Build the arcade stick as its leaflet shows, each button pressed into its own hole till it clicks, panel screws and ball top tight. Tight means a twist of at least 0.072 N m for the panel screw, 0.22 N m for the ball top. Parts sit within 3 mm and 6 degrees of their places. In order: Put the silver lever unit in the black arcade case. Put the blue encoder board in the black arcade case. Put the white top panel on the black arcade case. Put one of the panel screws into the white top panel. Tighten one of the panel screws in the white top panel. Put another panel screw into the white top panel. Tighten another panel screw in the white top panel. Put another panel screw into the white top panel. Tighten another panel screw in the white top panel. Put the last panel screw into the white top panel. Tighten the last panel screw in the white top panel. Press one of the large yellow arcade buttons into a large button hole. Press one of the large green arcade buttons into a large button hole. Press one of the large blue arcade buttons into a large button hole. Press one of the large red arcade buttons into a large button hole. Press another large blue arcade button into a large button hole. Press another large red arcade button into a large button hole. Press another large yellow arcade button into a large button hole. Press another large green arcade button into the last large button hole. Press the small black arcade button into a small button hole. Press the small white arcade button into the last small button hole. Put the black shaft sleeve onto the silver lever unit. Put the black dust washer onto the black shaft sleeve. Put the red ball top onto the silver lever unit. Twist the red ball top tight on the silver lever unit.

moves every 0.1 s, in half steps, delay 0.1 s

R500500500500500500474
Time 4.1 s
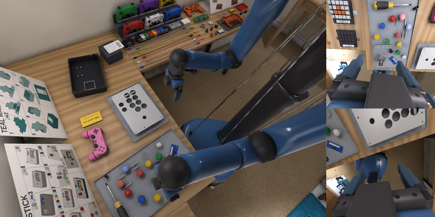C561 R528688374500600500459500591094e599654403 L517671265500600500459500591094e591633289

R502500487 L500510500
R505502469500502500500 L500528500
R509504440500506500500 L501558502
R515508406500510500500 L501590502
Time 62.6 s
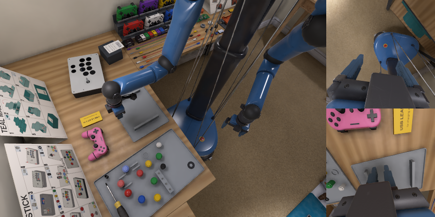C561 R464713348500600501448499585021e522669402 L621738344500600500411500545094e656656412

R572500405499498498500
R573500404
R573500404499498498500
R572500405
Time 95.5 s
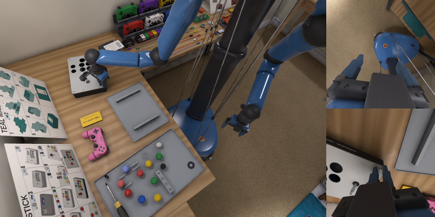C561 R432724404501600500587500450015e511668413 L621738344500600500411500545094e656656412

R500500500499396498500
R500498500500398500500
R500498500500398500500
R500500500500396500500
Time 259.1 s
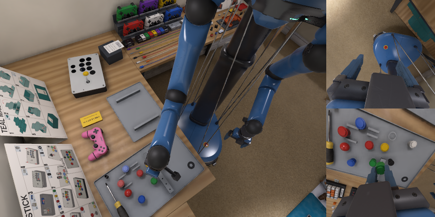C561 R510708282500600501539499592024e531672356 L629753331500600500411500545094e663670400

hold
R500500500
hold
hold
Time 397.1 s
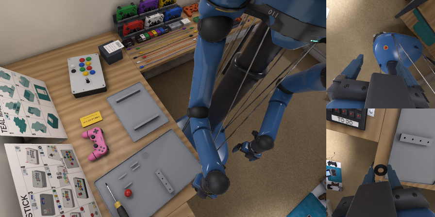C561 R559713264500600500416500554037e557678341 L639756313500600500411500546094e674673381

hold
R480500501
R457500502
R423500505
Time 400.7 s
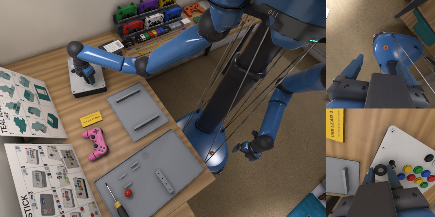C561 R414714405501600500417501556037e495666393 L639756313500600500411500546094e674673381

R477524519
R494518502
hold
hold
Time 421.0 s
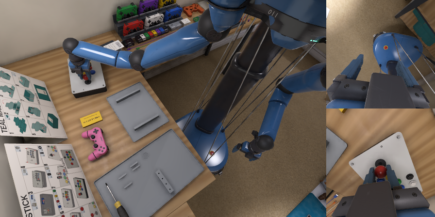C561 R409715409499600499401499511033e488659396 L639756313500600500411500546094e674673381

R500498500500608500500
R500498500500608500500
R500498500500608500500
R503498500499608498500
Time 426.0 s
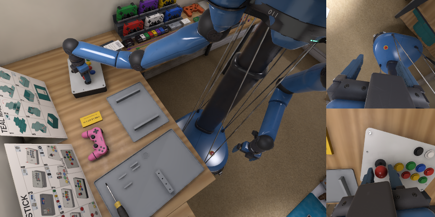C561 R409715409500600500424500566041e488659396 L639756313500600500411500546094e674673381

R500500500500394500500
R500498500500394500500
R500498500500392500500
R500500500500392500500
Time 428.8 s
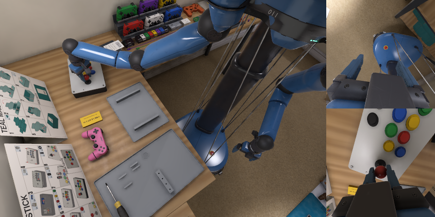C561 R409715409500600501565499576033e488659396 L639756313500600500411500546094e674673381

R500498500500608500490
R502498499500608500500
R502498499498608501500
R502498499500608500500
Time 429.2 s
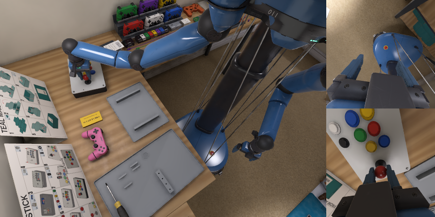C561 R409716409501600501600499503033e488658396 L639756313500600500411500546094e674673381

R500498500500608500500
R500498500500608500500
R503498500500608500500
R503498500500608500500
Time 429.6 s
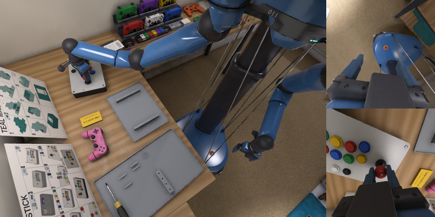C561 R409716409501600500570500429033e487658396 L639756313500600500411500546094e674673381

R502498499500602500510
R502498499500566500508
R502498499500528500500
hold
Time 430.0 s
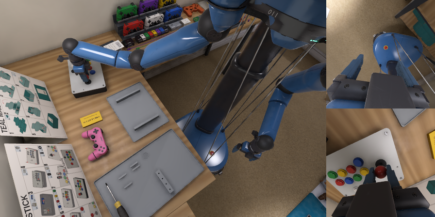C561 R409716409500600500509500400037e488659396 L639756313500600500411500546094e674673381

hold
hold
hold
hold
R500500500500486500500
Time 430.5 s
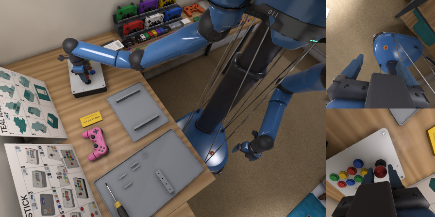C561 R409715409500600500506500400041e488659396 L639756313500600500411500546094e674673381

R500500500500466500500
R500500500500434500500
R500500500500406500500
R500500500500396500500
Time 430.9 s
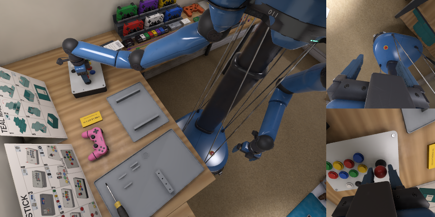C561 R409716409500600500542500409041e488659396 L639756313500600500411500546094e674673381

R500500500500394500500
R500500500500394500500
R500500500500394500500
R501500502500392500500
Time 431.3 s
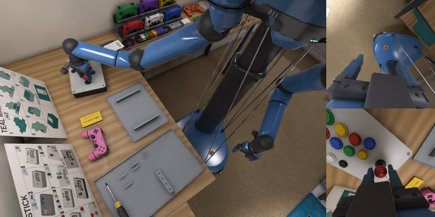C561 R409716409500600500595500468041e488659396 L639756313500600500411500546094e674673381

R501498502500394500500
R500498500500394500500
R500500500500392500500
R500500500502394499500
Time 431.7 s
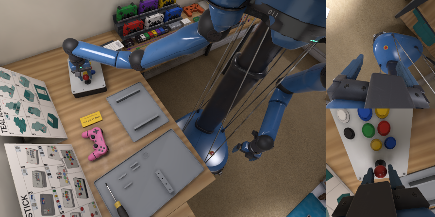C561 R409716409500600500588500547041e488659396 L639756313500600500411500546094e674673381

R500498500502394499500
R499498498500394500500
R500500500500394500500
R501500502500394500500
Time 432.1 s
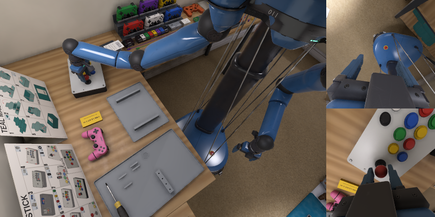C561 R409716409500600501527499596041e488659396 L639756313500600500411500546094e674673381

R500500500500392500500
R500500500500392500500
R500498500500394500500
R500498500500394500500
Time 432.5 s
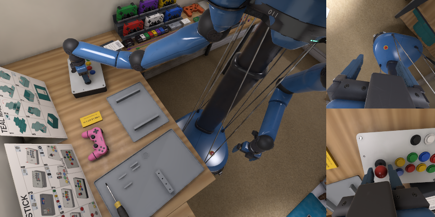C561 R409716409499600500447499585041e488659396 L639756313500600500411500546094e674673381

R500500500500394500500
R500500500500394500500
R500498500500392500500
R500498500500392500500
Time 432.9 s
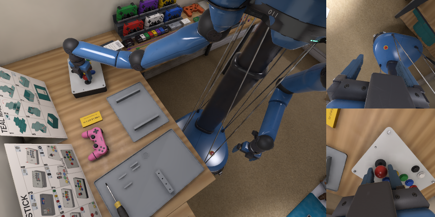C561 R409716409499600499402500520041e488659396 L639756313500600500411500546094e674673381

R500500500500394500500
R500500500500394500500
R502500499500394500500
R502500499500394500500
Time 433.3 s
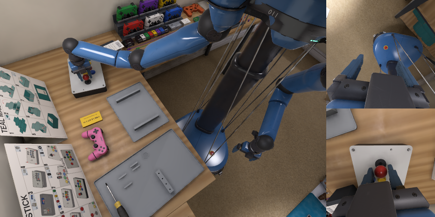C561 R409716409500600499418500443041e488658396 L639756313500600500411500546094e674673381

R500500500500400500484
R500498500500442500500
R500500500500494500500
R500500500500548500500
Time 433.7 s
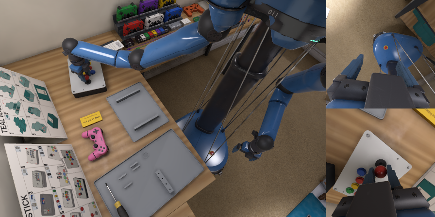C561 R409715409501600499461500408034e488658396 L639756313500600500411500546094e674673381

R500500500500588500500
R500500500500606500500
R500500500500608500500
R500500500500608500490
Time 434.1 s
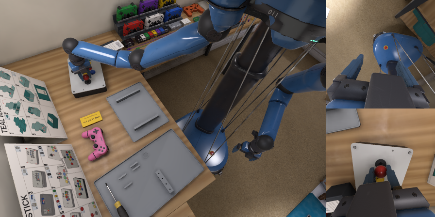C561 R409716409500600499413499451033e488658396 L639756313500600500411500546094e674673381

R500500500500608500500
R500500500502608499500
R500500500502608499500
R502500499500608500500
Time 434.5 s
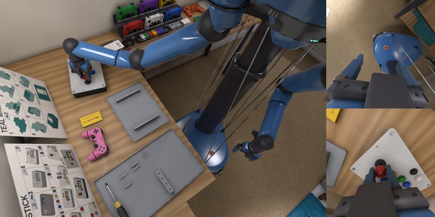C561 R409716409500600500405500531033e488659396 L639756313500600500411500546094e674673381

R502500499500608500500
R500500500500608500500
R500500500500608500500
R502500499500608500500
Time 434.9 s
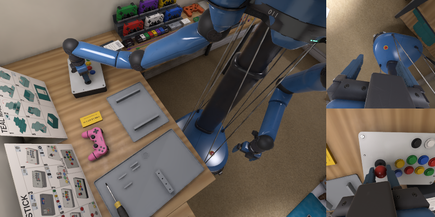C561 R409716409499600501459499591033e488659396 L639756313500600500411500546094e674673381

R502500499500608500500
R502500499499608498500
R500500500497608500500
R500500500498608501500
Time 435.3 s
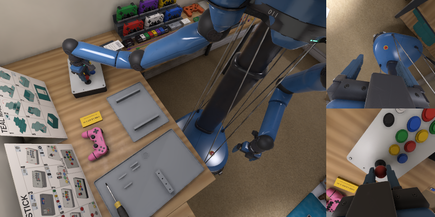C561 R409716409500600501539499592033e488659396 L639756313500600500411500546094e674673381

R502500499500608500500
R502500499500608500500
R502500499500608500500
R502500499500610500500
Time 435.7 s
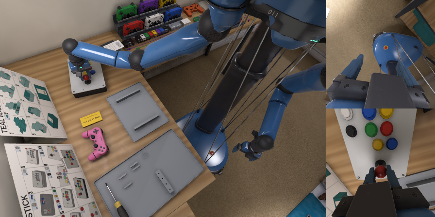C561 R409716409500600501594500534033e488659396 L639756313500600500411500546094e674673381

R500500500500608500500
R500500500500608500500
R502500499500608500500
R502500499500608500500
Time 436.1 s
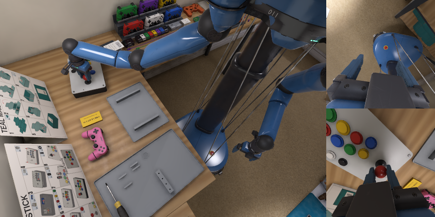C561 R409716409500600500589500454033e488658396 L639756313500600500411500546094e674673381

R502500499499608498500
R502500499499608498500
R502500499500602500510
R502498499500566500508
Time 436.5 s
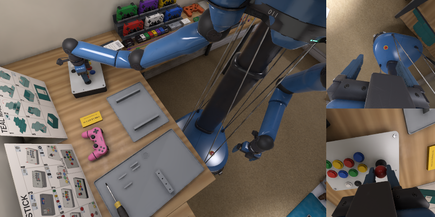C561 R409716409500600500527500404033e488658396 L639756313500600500411500546094e674673381

R500498500500528500500
hold
hold
hold
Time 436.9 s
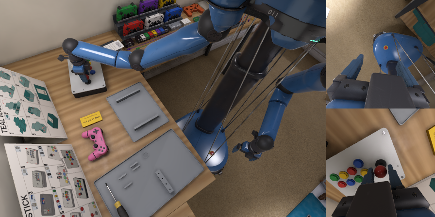C561 R409716409500600500505500400041e488659396 L639756313500600500411500546094e674673381

R500500500
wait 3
R500500500500486500500
R500500500500466500500
R500500500500434500500
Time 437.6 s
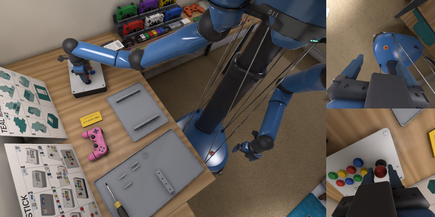C561 R409716409500600500514500401041e488658396 L639756313500600500411500546094e674673381

R500500500500408500500
R502500499500398500500
R502500499500396500500
R500500500499396498500
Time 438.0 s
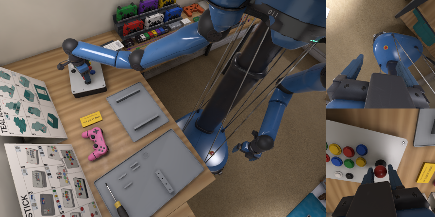C561 R409716409500600500573500432041e488659396 L639756313500600500411500546094e674673381

R498500501500396500500
R501498502500396500500
R503500500500394500500
R500500500500394500500
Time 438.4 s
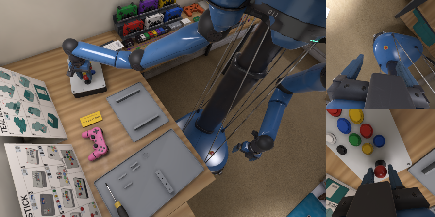C561 R409716409500600500600500505041e488659396 L639756313500600500411500546094e674673381

R500500500500396500500
R500498500500396500500
R500498500500396500500
R500498500500396500500
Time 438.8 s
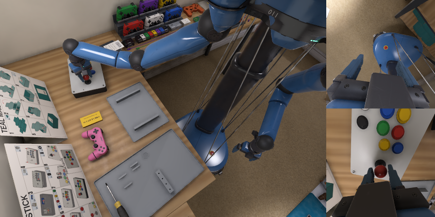C561 R409716409500600500566500576041e488659396 L639756313500600500411500546094e674673381

R500500500500396500500
R500500500500396500500
R500500500500394500500
R500500500500394500500
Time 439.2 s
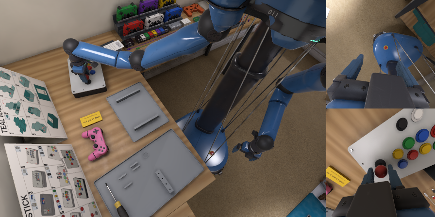C561 R409716409499600500492500600041e488659396 L639756313500600500411500546094e674673381

R500500500500396500500
R500498500500396500500
R500498500500396500500
R500498500500396500500
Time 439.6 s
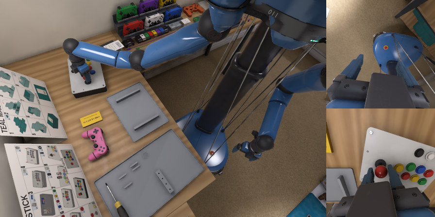C561 R409716409500600500422500563041e488659396 L639756313500600500411500546094e674673381

R500500500501396502500
R500500500501396502500
R500500500500394500500
R500498500500394500500
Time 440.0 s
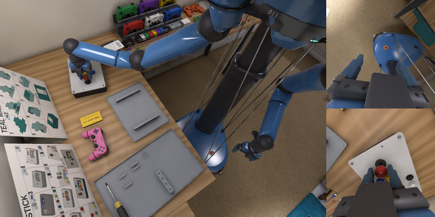C561 R409716409499600500401499488041e488659396 L639756313500600500411500546094e674673381

R500500500500396500500
R502500499500396500500
R500498500500404500484
R500500500500444500500
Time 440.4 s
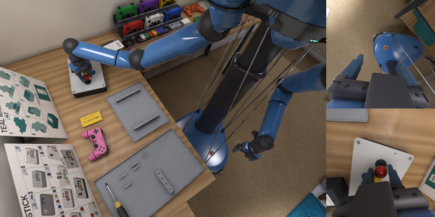C561 R409716409500600499439499421041e488659396 L639756313500600500411500546094e674673381

R500500500500494500500
R500500500500546500500
R500500500500586500500
R500500500500602500500
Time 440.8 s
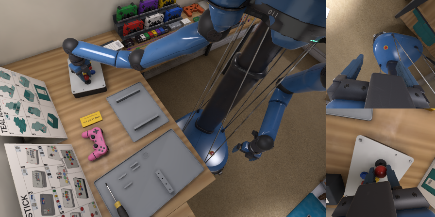C561 R409716409500600499432499427033e488658396 L639756313500600500411500546094e674673381

R500500500500604500500
R500500500500604500500
R502500499500604500500
R502500499502604499500
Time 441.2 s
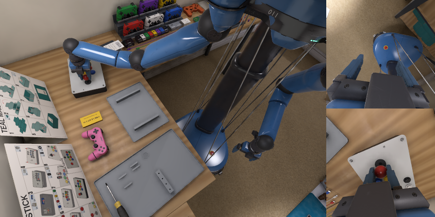C561 R409716409499600499400499497033e488659396 L639756313500600500411500546094e674673381

R500500500499604498500
R500500500499604498500
R502498499500606500500
R502498499500604500500
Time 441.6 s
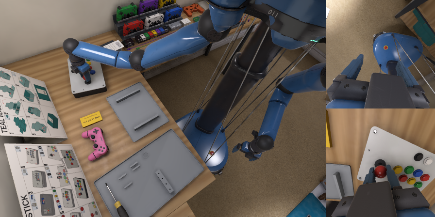C561 R409716409499600500428499570033e488659396 L639756313500600500411500546094e674673381

R502498499499604498500
R502498499499604498500
R502498499500604500500
R502498499498606501500
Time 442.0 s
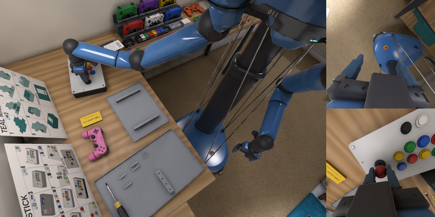C561 R409716409500600501500499600033e488659396 L639756313500600500411500546094e674673381

R500498500498606501500
R500498500499604498500
R500498500499604498500
R500498500498604501500
